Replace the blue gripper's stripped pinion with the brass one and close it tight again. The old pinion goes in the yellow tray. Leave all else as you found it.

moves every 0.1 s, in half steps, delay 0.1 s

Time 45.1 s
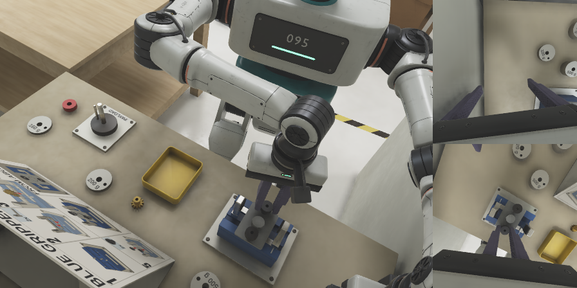C552 R544652334500600501401500488025e486592381 L573651277500600500406500534128e612611335

R499500497498440499508
R499500497498480499500
hold
R500500500500508500500
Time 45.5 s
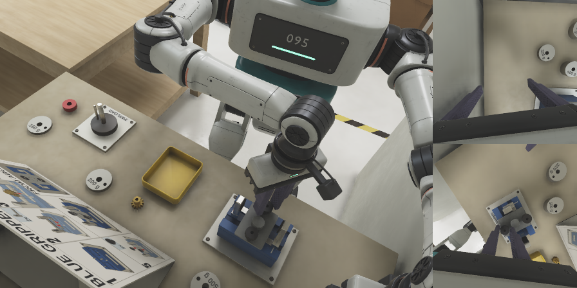C552 R543652333500600500407500462033e485593381 L573651277500600500406500534128e612611335

R500500500500546500500
R502500501500588500500
R502500501500606500500
R502500501500608500500e500484504
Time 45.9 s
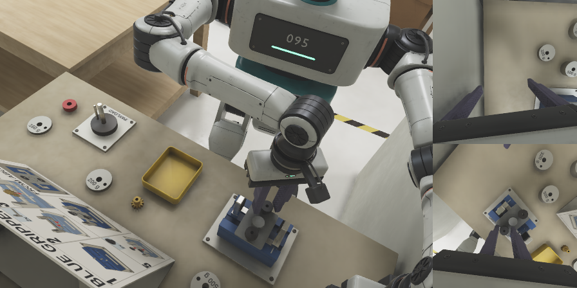C552 R544652333500600500400500506033e486592381 L573651277500600500406500534128e612611335

R500500500501610498500
R500500500501610498500
R500500500500610500500
R500498500500608500500
